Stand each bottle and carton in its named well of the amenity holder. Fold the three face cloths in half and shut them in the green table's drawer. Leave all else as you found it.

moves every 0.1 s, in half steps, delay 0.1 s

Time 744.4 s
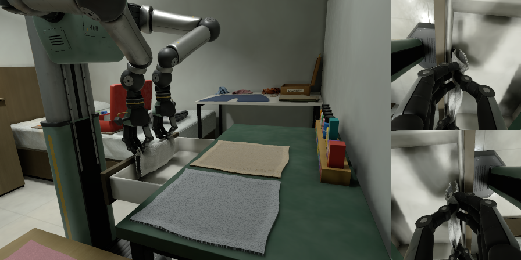C515 R450568455500600500408500540003t500493643i523507644m500514647r477507645e454463389 L468569492499600500591501459002t500506643i523496644m500486648r477494646e517464536

R498502499t500510495i500496499r500497499
Rm500489496 L497498501
hold
Rr500496499
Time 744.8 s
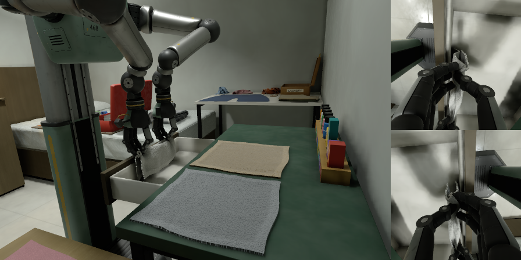C515 R450569455500600501408500540003t500493643i523507645m500514647r477507645e454464389 L468570492498600500591501459002t500506643i523496644m500486648r477494646e517465537

hold
hold
hold
hold
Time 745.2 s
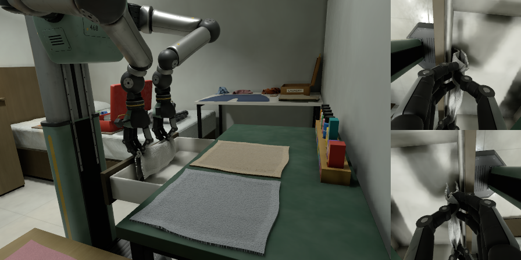C515 R450569455500600501408500540003t500493643i523507645m500514647r477507645e454464389 L468570492498600500591501459002t500506643i523496644m500486648r477494646e517465537

hold
R500504500 L501504498
R504508497 L505510498
R508514497 L508514497
R510518494 L511518496
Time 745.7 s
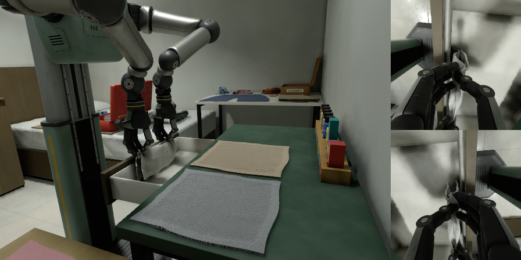C515 R451570455500600501408500540003t500493643i523507645m500514647r477506645e454465389 L469571492499600500591501459002t500506643i523496644m500486648r477494646e517465537

R512518495 L513518495
R514516494 L514516494
R515514492 L517514493
R518512491 L518512491e501496498
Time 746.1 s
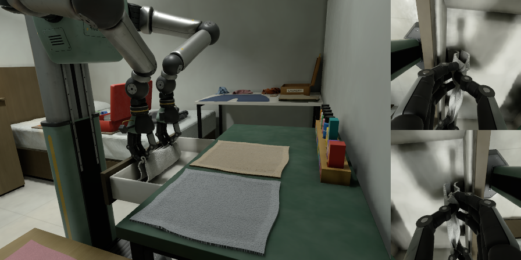C515 R454574454500600501408500540003t500493643i523507645m500514647r477506645e453467388 L472575491498600500591502459002t500506643i523496644m500486648r477494646e517467538

R520512492 L520510492
R519512489 L520510492
R518510491 L517510493
R518510491 L519510494
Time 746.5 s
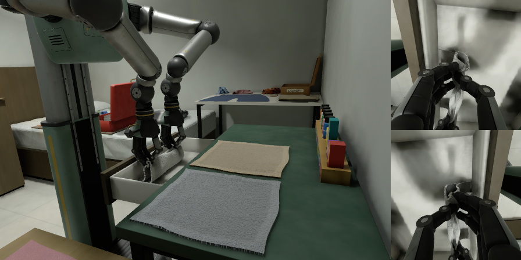C515 R459577451500600501408500540003t500493643i523507645m500514647r477506645e452468388 L476578488498600500591502459002t500506643i523496644m500486648r477494646e517467538

R520510492 L520510492
R518510491 L520510492
R518510491 L520510492
R518510491 L520510492
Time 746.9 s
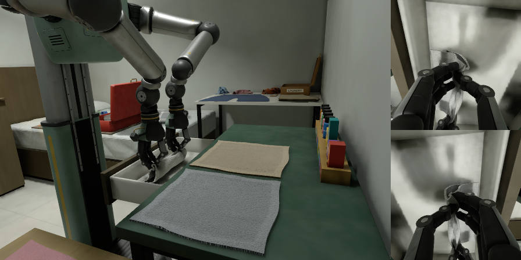C515 R463580450500600501408500540003t500493643i523507645m500514647r477506645e452468388 L481581487498600500591502459002t500506643i523496644m500486648r477494646e517468538

R518510491e503498504 L520512492
R519512489e503498504 L519512494
R519510489 L519510494
R518510491 L520508492
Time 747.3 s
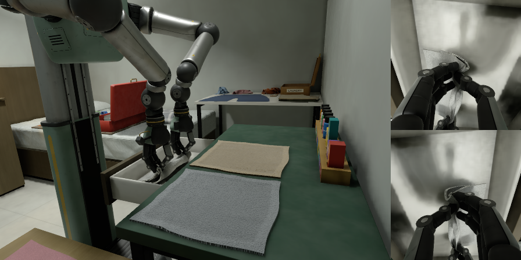C515 R468582448500600501408500540003t500493643i523507645m500514647r477506645e452468388 L485583485498600500591502459002t500506643i523496644m500486648r477494646e516468537

R518510491 L520510492
R518510491 L520510492
R521510490 L520510492
R521508490 L520508492
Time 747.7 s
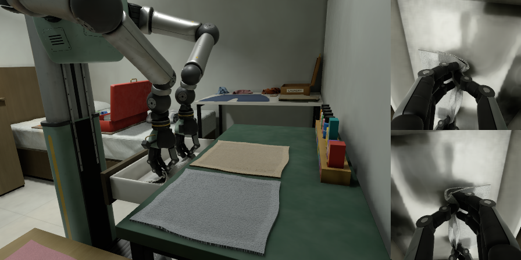C515 R472585446500600501408500540003t500493643i523507645m500514647r477506645e452469388 L490586483498600500591502459002t500506643i523496644m500486648r477494646e516469537

R519508489 L521508493
R518508491 L520508492
R518508491 L520508492
R521506490 L521506493
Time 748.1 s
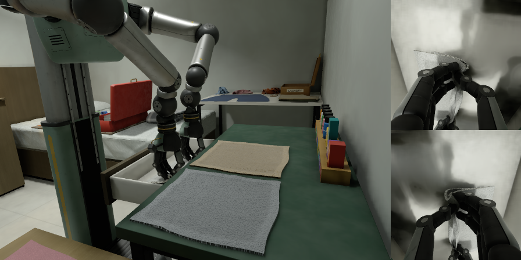C515 R477587444500600501408500540003t500493643i523507645m500514647r477506645e452470389 L495588480498600500591502459002t500506643i523496644m500486648r477494646e516470536

R521502488 L522502491
R521500490 L522500491
R516500490 L517500493
R510500494 L511500496
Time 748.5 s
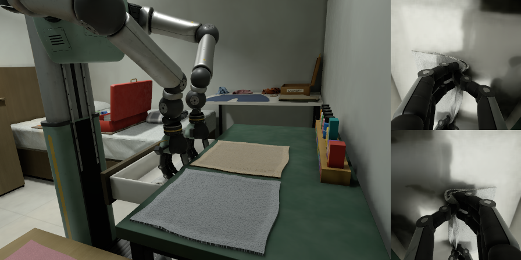C515 R482588441500600501408500540003t500493643i523507645m500514647r477506645e453470390 L500589478498600500591502459002t500506643i523496644m500486648r477494646e516470534

R504498496 L505498498
hold
R498498499
hold
R497498501
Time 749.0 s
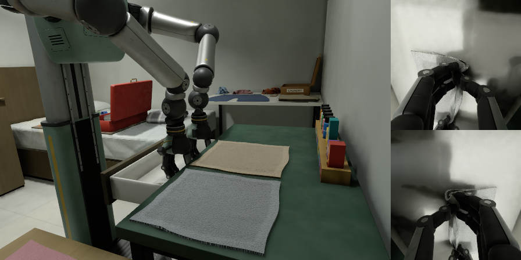C515 R484588441500600501408500540003t500493643i523507645m500514647r477506645e453470390 L501589477498600500591502459002t500506643i523496644m500486648r477494646e516470534

R497490501 L499492502
R497482501 L499482502
R498474499 L497472501
R498466499 L497466501
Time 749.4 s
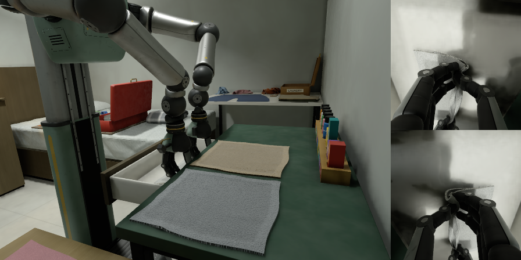C515 R484586441500600501408500540003t500493643i523507645m500514647r477506645e453469390 L501587478498600500591501459002t500506643i523496644m500486648r477494646e516469534

R497464501 L499464502e507472499
R498464499e504474496 L499464502e506474501
R500464500 L501462498e505478503
R503464499 L501464498e504480504
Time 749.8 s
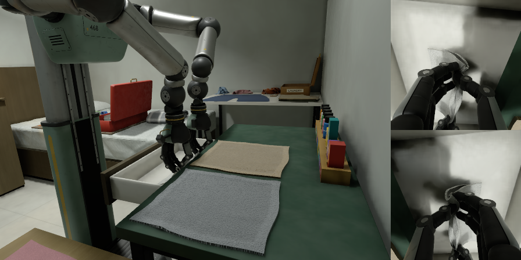C515 R484578440501600501408500540003t500493643i523507645m500514647r477506645e453464388 L501579477499600500591501459002t500506643i523496644m500486648r477494646e517463535

R503464499 L503464499e504480502
R505462498 L505464498e504478502
R506466496 L506464496
R506466496 L505466498
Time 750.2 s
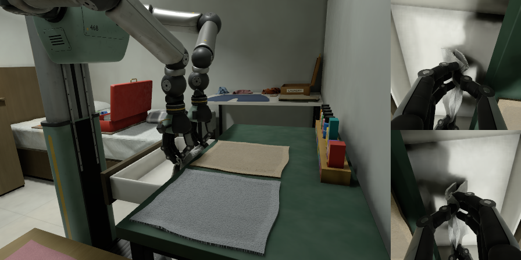C515 R485570440501600501408500540003t500493643i523507645m500514647r477506645e454458387 L503572477499600500591501459002t500506643i523496644m500486648r477494646e518459537

R506464496 L508464497
R508466497 L508466497
R505472498 L505472498
R503480499 L503480499
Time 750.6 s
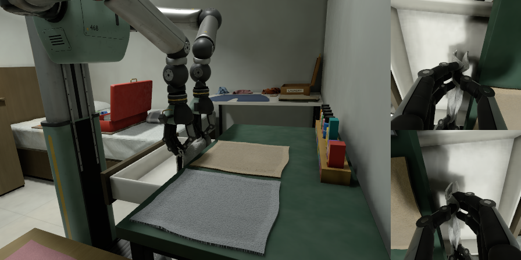C515 R487563439500600501408500540003t500493643i523507645m500514647r477506645e453454385 L505564476499600500591501459002t500506643i523496644m500486648r477494646e519454538

R501488498
hold
L498498499
hold
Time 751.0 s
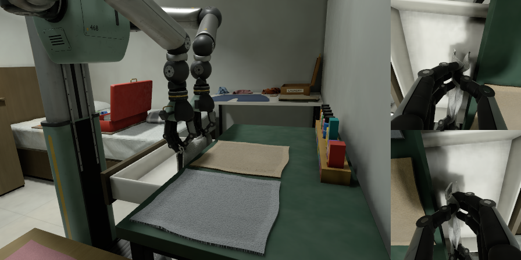C515 R488561439500600501408500540003t500493643i523507645m500514647r477506645e453452385 L505563476498600500591501459002t500506643i523496644m500486648r477494646e519453538

hold
hold
R500500500 L500498500
L501500498
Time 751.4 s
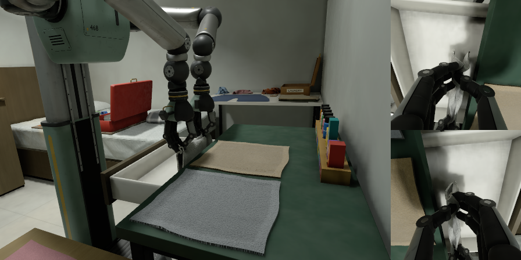C515 R488562439500600501408500540003t500493643i523507645m500514647r477506645e453452385 L505563476499600500591501459002t500506643i523496644m500486648r477494646e519453538

R500500500
hold
Rt500511495
hold
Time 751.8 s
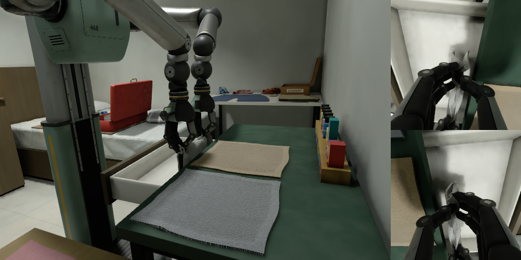C515 R488562439500600501408500540003t500493643i523507645m500514647r477506645e453452385 L505563475499600500591501459002t500506643i523496644m500486648r477494646e519453537

hold
Ri500496499
Rm500488496
hold
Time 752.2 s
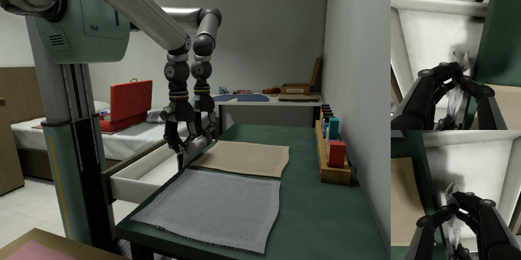C515 R488562439500600501408500540003t500493643i523507645m500514647r477506645e453452385 L505563475499600500591501459002t500506643i523496644m500486648r477494646e519453537

R497504501 L497502501
R496510500 L496510503
R495516502i500496498r500496498 L495518502
R495520502 L494522504
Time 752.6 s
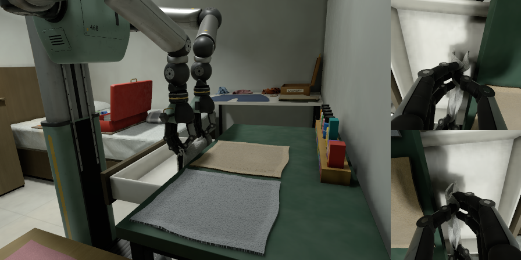C515 R488563439500600501408500540003t500493643i523507645m500514647r477506645e453453385 L505564476498600500591502459002t500506643i523496644m500486648r477494646e519453537

R492522503 L493522505
R489522504 L491522505
R487520505 L487520505
R483520507 L483518507
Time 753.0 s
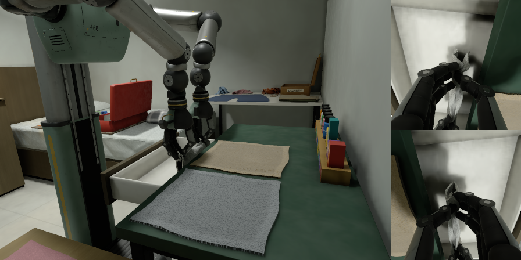C515 R486569440500600501408500540003t500493643i523506645m500514647r477506645e454456386 L504570476498600500591502459002t500506643i523496644m500486648r477494646e519457537

R480518508 L483516507
R480516508 L483516507
R483516507r500497499 L480518508
R481516506 L480516508
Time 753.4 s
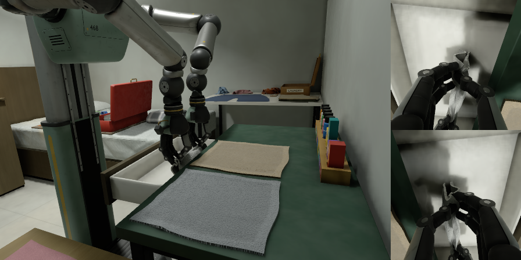C515 R483573441500600501408500540003t500493643i523506645m500514647r477505645e453460386 L500574478499600500591501459002t500506643i523496644m500486648r477494646e518460537

R480516508 L480516508
R480514508 L480516508
R480514508 L479514510e498506495
R480516508 L479514510
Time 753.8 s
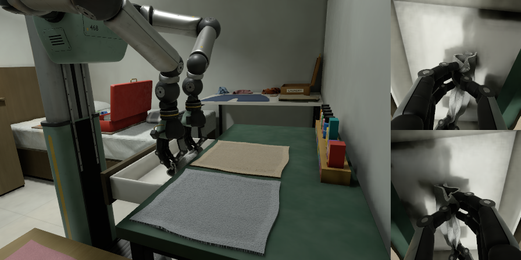C515 R479576443500600501408500540003t500493643i523506645m500514647r477505645e453463387 L496578479498600500591502459002t500506643i523496644m500486648r477494646e518463537

R480516508e502508505 L480514508
R480514508 L480514508
R479514507 L480514508
R478514509 L480516508
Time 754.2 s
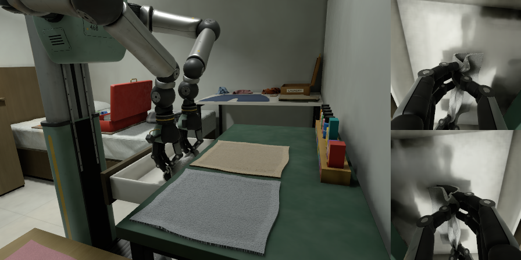C515 R475580445500600501408500540003t500493643i523506645m500514647r477505645e453465388 L492581481499600500591501459002t500506643i523496644m500486648r477494646e517465536

R480514508 L480514508
R480514508 L480514508
R480514508 L479514510
R478514509 L479514512
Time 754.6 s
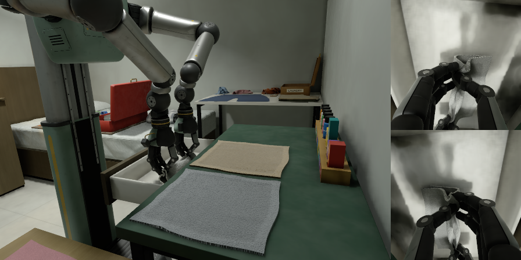C515 R471584446500600501408500540003t500493643i523506645m500514647r477505645e452468388 L488585483499600500591501459002t500506643i523496644m500486648r477494646e516468536

R479512507 L479512510
R480512508 L479512510
R478510509 L478510509
R477508511 L479508510
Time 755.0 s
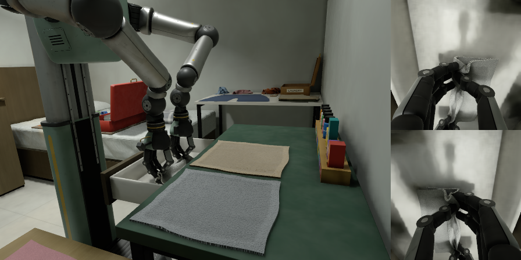C515 R467587448500600501408500540003t500493643i523506645m500514647r477505645e452471389 L484588485498600500591502459002t500506643i523496644m500486648r477494646e516471537

R480504508 L482504509
R486502506 L486502506
R492500503
hold
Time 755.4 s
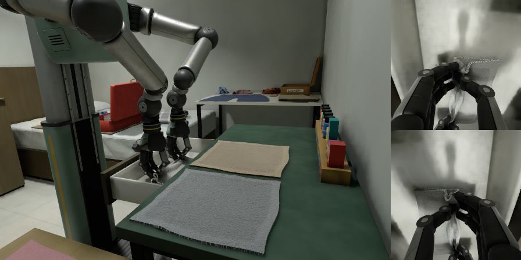C515 R463588450500600501408500540003t500493643i523506645m500514647r477505645e451473389 L480589486498600500591501459002t500506643i523496644m500486648r477494646e515473537

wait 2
Rt500506497i500499500m500491497r500500499 Lt500494497i500498500m500510496r500503498
Rt500498500i500504501m500496499r500505501 Lt500503500i500493502m500505498r500497500
Rt500492501i500507501m500500499r500508501 Lt500509502i500490503m500501499r500493501
Rt500491501i500507501r500508502 Lt500510502i500491502r500493501
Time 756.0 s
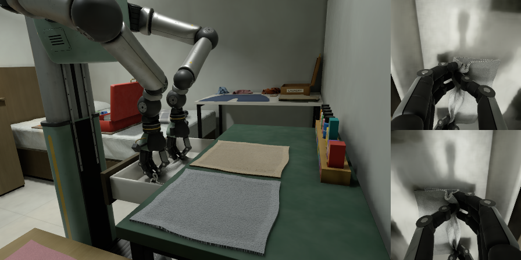C515 R463588450500600501408500540005t500491644i523508646m500514648r477508645e451473389 L481589486498600500591501459004t500508643i523493645m500486648r477492646e515473537

Rt500492501 Lt500509502m500500499r500494501
Rt500496501r500502501 Lt500505500r500497500
Lt500501500r500499500
Rt500498500i500502500m500502500r500502500 Lt500501500i500499500m500498500r500499500
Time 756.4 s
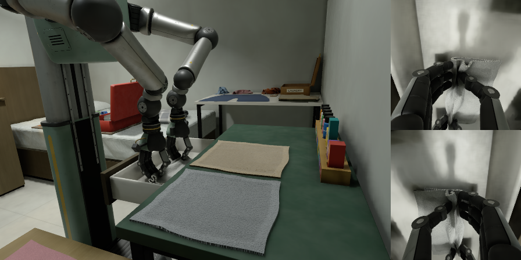C515 R463588450500600501408500540012t500483645i523514646m500514646r477514647e451473389 L481589486498600500591501459012t500516645i523486647m500486646r477486647e515473537

Rt500498500i500503500m500503500r500503500 Lt500502500i500497500m500497500r500497500
Lm500497500
Lr500498500
Rt500499500i500501500m500502500r500501500
Rt500496500i500503500m500504500r500503500 Lt500504500i500497500m500496500r500497500
Li500497500
